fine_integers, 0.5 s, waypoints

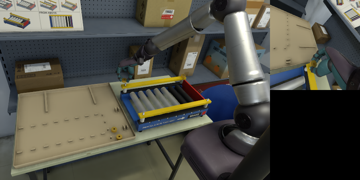R 607 196 155, 0 0 -100, 64 77 0, 20, tips 15 29 125, 24 63 125, 6 65 125, -10 43 56, -22 42 51. Base. Camera -156 539 710, 71 -38 -59, -39 -91 13
60673,19587,15476,10689,29497,-39,1967,1499,2925,12454,2396,6333,12534,644,6450,12474,-1019,4264,5609,-2195,4190,5052,0,0,0

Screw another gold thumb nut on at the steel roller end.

61393,18464,14899,8739,30140,-52,470,1644,4327,12093,2275,5635,12339,606,5876,12301,-1055,4210,5572,-2154,4195,5035,2,-28,0
